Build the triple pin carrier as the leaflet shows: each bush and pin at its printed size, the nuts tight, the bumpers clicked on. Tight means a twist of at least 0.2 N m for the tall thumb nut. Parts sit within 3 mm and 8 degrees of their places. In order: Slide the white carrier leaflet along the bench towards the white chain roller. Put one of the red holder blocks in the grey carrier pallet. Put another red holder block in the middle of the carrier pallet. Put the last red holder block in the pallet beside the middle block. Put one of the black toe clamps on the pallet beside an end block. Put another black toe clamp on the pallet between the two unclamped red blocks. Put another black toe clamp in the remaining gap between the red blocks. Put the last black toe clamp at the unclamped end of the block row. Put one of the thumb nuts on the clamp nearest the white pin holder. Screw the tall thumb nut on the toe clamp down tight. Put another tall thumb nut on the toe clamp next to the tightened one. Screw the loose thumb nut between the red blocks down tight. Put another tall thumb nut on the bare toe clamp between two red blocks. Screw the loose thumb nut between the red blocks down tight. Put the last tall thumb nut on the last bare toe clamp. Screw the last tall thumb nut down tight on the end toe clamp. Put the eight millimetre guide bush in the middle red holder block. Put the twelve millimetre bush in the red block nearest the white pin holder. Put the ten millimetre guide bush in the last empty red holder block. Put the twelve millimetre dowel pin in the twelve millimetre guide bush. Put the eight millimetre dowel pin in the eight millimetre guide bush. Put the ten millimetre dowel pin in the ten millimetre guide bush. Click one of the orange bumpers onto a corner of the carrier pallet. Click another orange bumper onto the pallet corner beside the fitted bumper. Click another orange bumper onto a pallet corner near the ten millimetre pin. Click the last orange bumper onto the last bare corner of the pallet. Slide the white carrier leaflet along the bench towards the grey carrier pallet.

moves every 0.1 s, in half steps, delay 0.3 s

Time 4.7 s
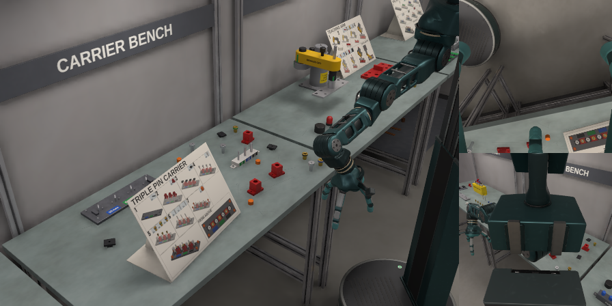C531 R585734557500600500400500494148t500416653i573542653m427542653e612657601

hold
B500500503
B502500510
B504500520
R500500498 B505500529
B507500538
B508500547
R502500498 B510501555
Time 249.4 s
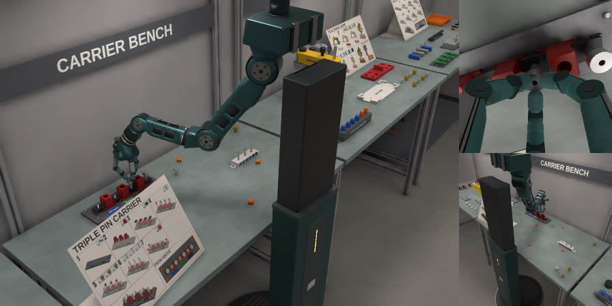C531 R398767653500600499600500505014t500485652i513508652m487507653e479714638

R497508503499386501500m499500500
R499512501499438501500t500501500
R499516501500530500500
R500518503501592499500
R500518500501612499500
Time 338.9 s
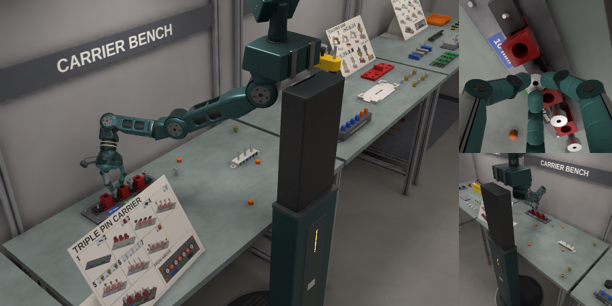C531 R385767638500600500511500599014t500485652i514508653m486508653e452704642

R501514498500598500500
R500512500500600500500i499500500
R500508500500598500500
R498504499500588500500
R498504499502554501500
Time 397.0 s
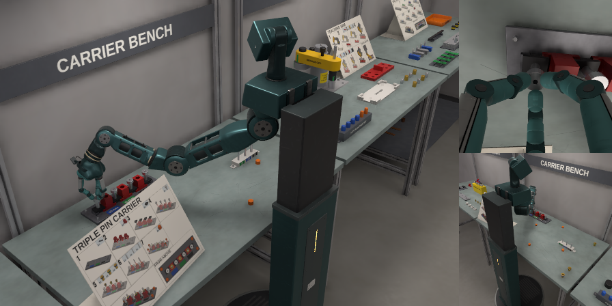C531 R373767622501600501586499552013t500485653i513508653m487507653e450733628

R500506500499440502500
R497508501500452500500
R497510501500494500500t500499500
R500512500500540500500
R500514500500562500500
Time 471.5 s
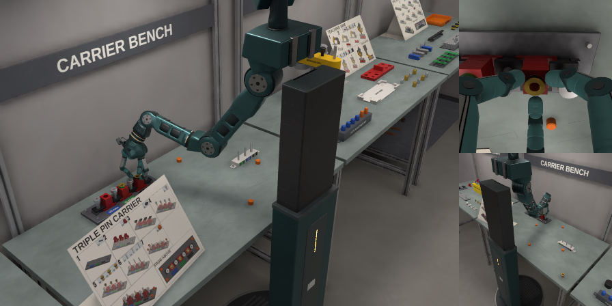C531 R404770661499600498593502536031t500477652i521512652m479512652e481724644

R538492545501514498500t500499500
R558498566501520498500
R575502582500524500500
R585502588500526500500
R592500587501528498500
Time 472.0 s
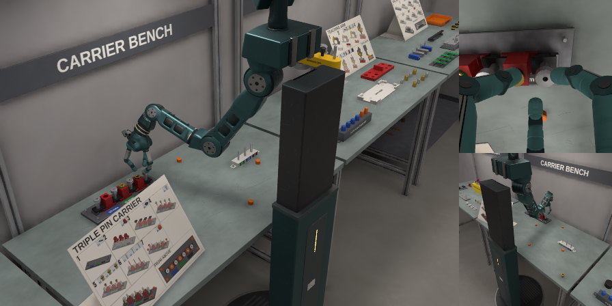C531 R410765669499600498596502529038t500473652i524514652m477513653e484725646

R595500581501530498500
R599500576499532497500
R601500575499532497500
R603502571501532498500
R605502566501532498500
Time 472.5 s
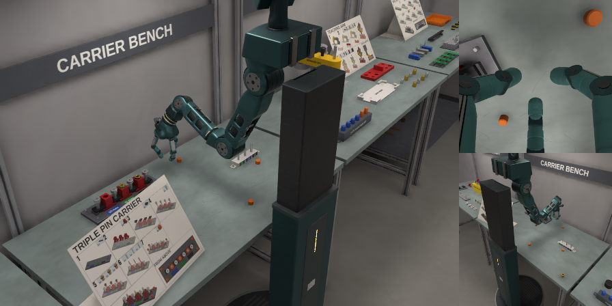C531 R435765692498600498600502502038t500473652i524514652m477513653e497730651

R609500561501532496500
R611500557501534496500
R613500552501534498500
R616500549501534498500
R618500543501534498500
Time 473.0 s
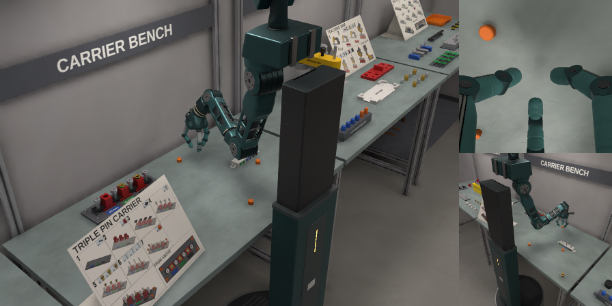C531 R468765712498600498595501468038t500473652i524514652m477513653e512733653

R618500539499536497500
R620500533499536497500
R623500528501536496500
R623500521501534496500
R623500515501534498500
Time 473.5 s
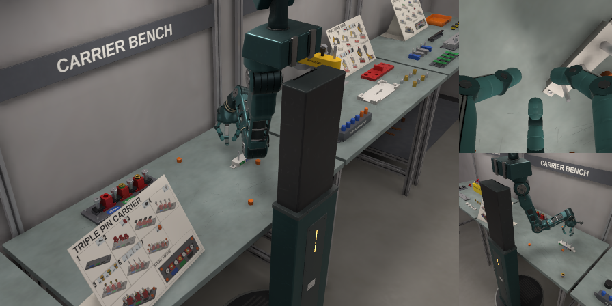C531 R497765723498600498581500441038t500473652i524514652m477513653e520734653

R626500509501536498500
R625500505501536498500
R624500496499534497500
R625500490499534497500
R624500481501534498500
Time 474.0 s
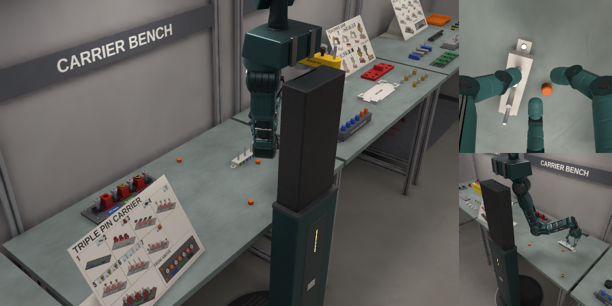C531 R532765727498600499556500417038t500473652i524514652m477513653e530734654

R621500471501534498500
R619500461499534497500
R616500454500534496500
R607504444501534496500
R595512435501532498500
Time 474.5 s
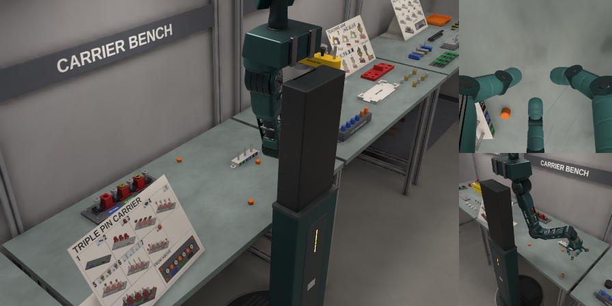C531 R566765722498600499526500404038t500473652i524514652m477513653e540733653

R576526440498526499500
R551544454498518499500
R527546470499512497500
R510530487
R503512499
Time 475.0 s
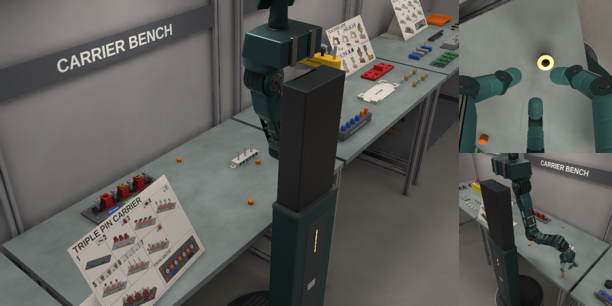C531 R592770706499600500498500400038t500473652i524514652m477513653e547733647

hold
hold
hold
R497510507502500501500
R494520515t500503500i498499500m503498500
R496524511t500505500i496498500m505497500
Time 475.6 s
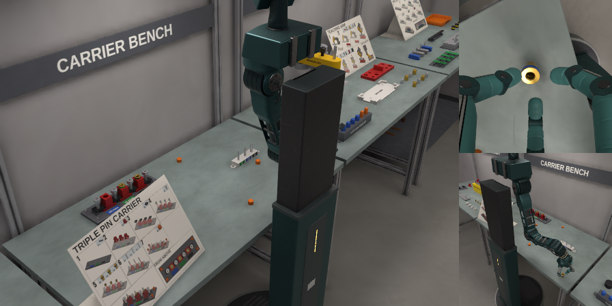C531 R595775704500600499494499400038t500473652i524514652m477513653e546734644

R499524504t500505500
R500516500t500505500i496498500m505497500
Rt500505500i496498500m505497500
Rt500505500i496498500m505497500
Rt500505500i496498500m505497500
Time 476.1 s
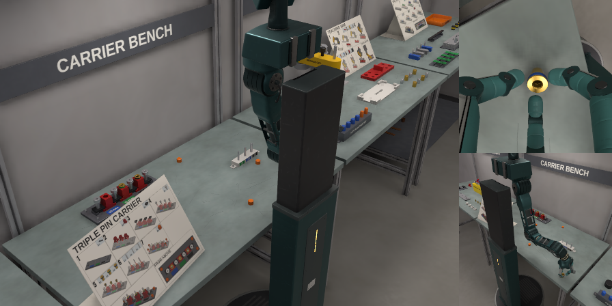C531 R594781706500600500494500400029t500478652i521512652m481511653e545734644

Rt500501500i499500500m502499499
Rt500505497i493496496m508495495
R499498502t500510495i487492493m514492492
R499480504t500513494i483490491m517490490
R494456510500498500500t500512494
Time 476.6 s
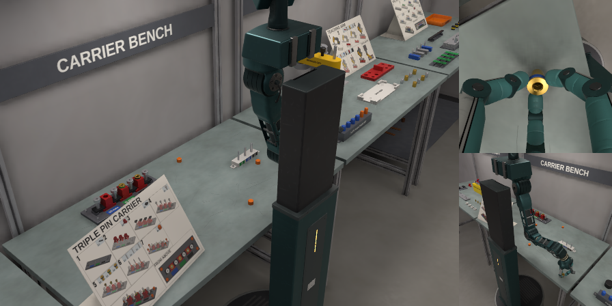C531 R594781706500600500494500400021t500482653i519511653m484509653e545734644

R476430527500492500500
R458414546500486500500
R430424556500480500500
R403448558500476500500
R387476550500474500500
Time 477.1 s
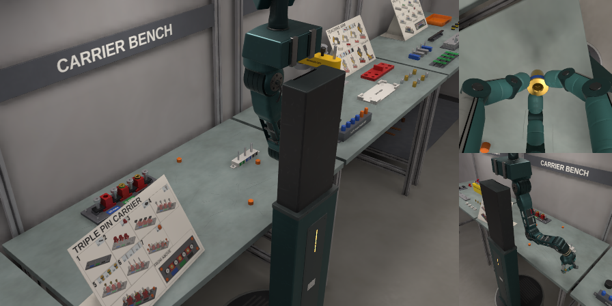C531 R590769710500600501498501400018t500484652i517510652m485508652e546733647

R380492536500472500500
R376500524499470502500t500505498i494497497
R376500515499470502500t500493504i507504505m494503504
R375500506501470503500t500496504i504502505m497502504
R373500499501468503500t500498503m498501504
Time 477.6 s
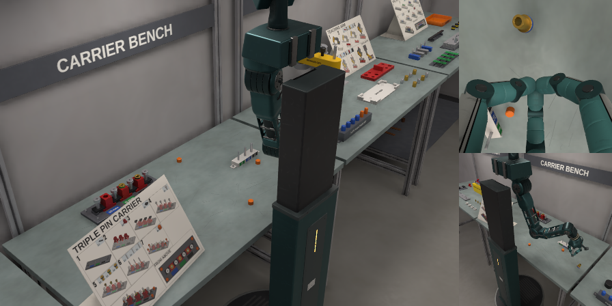C531 R562760723501600500523500403000t500492648i507504647m494503648e540733654

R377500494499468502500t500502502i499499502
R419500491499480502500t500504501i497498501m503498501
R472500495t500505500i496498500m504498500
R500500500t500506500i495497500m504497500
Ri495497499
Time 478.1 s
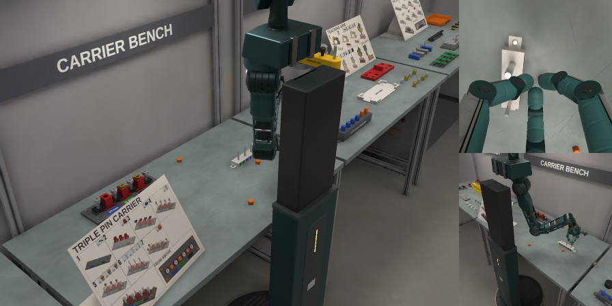C531 R528760724501600500550500413006t500489653i511506653m491505653e529735652

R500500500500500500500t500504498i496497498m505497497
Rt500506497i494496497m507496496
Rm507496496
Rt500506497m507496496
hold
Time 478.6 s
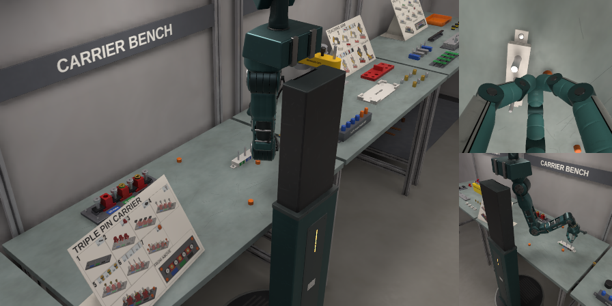C531 R527760723500600500550500413000t500492654i507504653m493504654e528735651

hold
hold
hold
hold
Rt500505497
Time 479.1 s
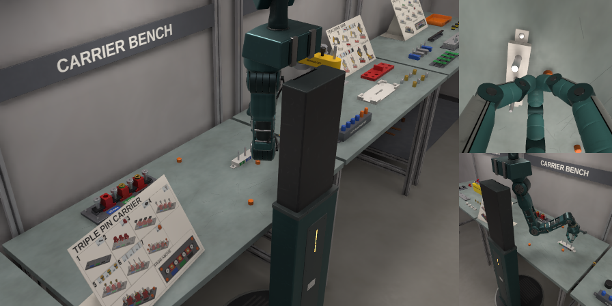C531 R527760723500600500550500413000t500493653i507504653m493504653e528735651

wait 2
R503500503i494497497m506496497
R513500512500502500500t500502498i497498497m503498497
R526498526500504500500t500490499i507504499m492504499
R545498544500508500500t500479500i516509499m482510499
R562500559500512500500t500479500i518511500m480511500
R568500566500512500500t500486500
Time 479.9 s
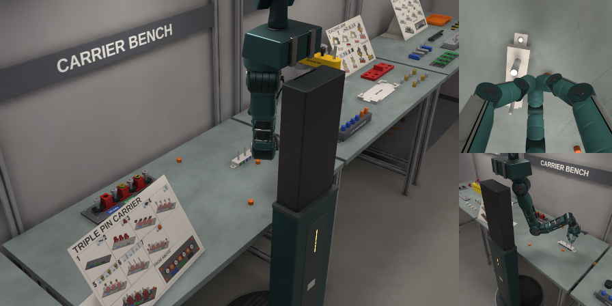C531 R529760725500600500549500413000t500492653i507504653m493504653e529735652

R565498563500512500500
R553498549501510498500
R536498534501506498500
R519500518503504499500t500501500m501500500
hold
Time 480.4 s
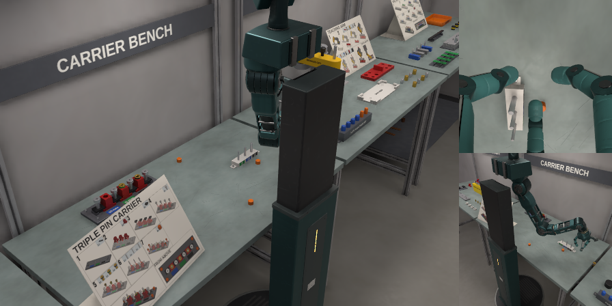C531 R545760741500600499540499408044t500469652i526515652m473515652e536728665

R500500500
hold
hold
Rt500497501i502501501m498501501
Rt500484504i514508504m487508504
Rt500468504i530517504m470517504
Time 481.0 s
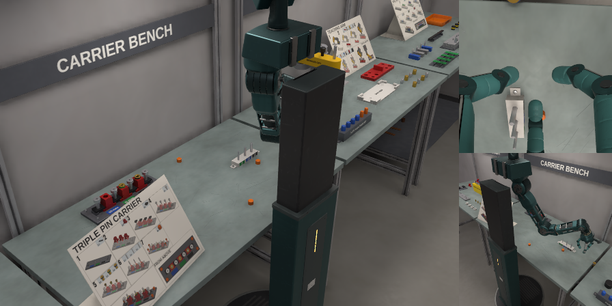C531 R549760745500600500538500407044t500470652i526515652m474515652e538726669

Rt500456500i536521500m464521500
Rt500466497i533519496m467519496
Rt500480496
Rt500489497m490506497
hold
hold
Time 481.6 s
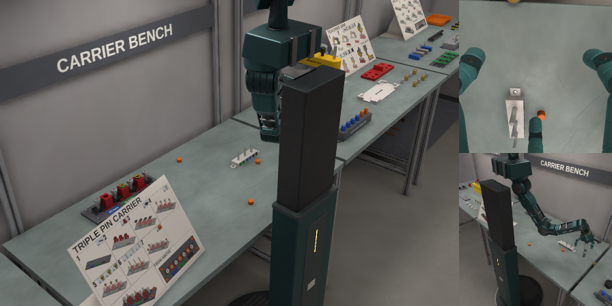C531 R549760745500600500538500407138t500422654i567539654m433539654e538726669

R506502517500502500500t500513500i496498500m504498500
R515508538500506500500t500515500i491495500m509495500
R527528567500512500500t500512500i490494500m510494500
R533552584500514500500t500507499i491495499m509495499
R532564577500512500500t500505500i491495500m509495500
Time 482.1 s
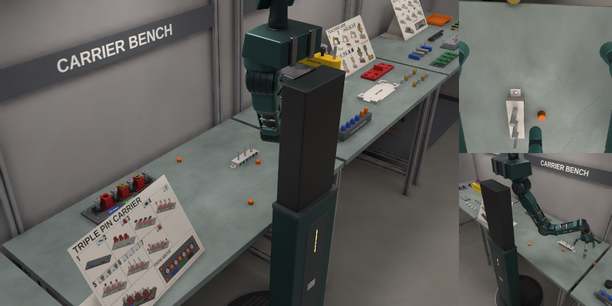C531 R549760746500600500537500407148t500418653i571541653m428541653e538725670

R525568562502510501500t500504500i490494500m510494500
R516556536503506499500t500505500i490494500m510494500
R507534516t500506500i490494500m510494500
R500516504t500508500i490494500m510494500
R500506500t500508500i490494500m510494500
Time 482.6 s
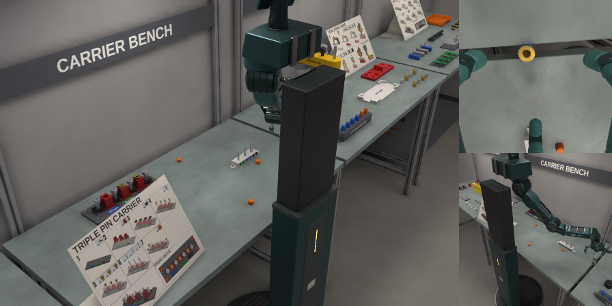C531 R557774765499600498527499404113t500433653i556532653m444532653e543712685

Rt500508500i490494496m510494496
Rt500508500i490494491m510494491
Rt500508500i490494487m510494487
Rt500511497i490494488m511494488
Rt500512492i491495493m509495493
